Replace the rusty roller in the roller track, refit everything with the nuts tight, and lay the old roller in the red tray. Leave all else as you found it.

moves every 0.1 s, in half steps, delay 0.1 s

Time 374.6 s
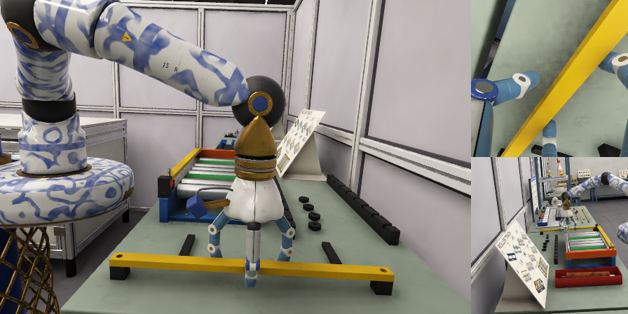C511 R508561350500600500504500600079t500480647i553530647m447530646e432470359

Rt500512496i489493499m511493499
Rt500512496i490494499m509494499
Rt500511497i494496500m504497500
R500500500t500510497i500497501m499499501
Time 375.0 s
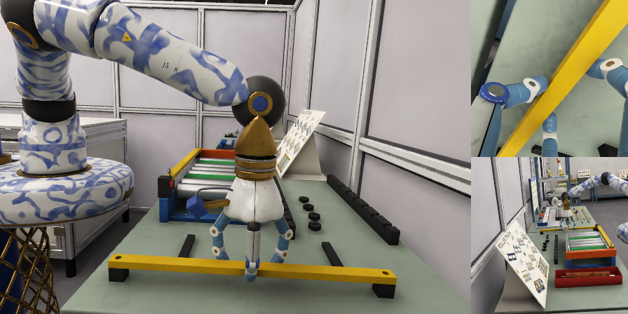C511 R508561350500600500504500600053t500490646i540525646m460524646e432470359

Rt500511497i506498501m493500501
Rt500512496i511497501m490499501
Rt500511495i514498500m486499500
Ri514498499m487497499
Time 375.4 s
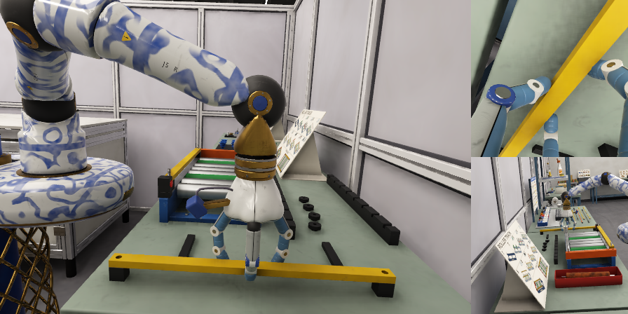C511 R508561350500600500504500600057t500494647i543528647m456528647e432470359

hold
hold
R500488500
R500474500
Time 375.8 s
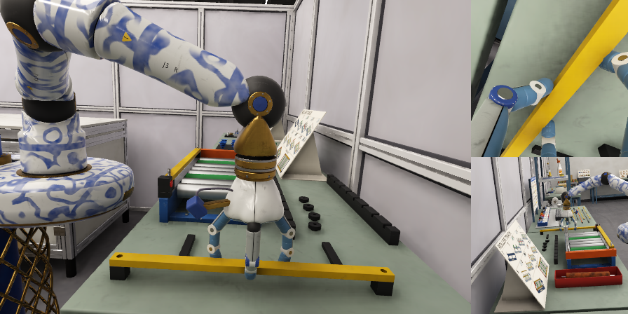C511 R508561350500600500504500600069t500496646i554530647m446530647e432471359

R500458500
R500448500
R498432499e489476506
R498420499
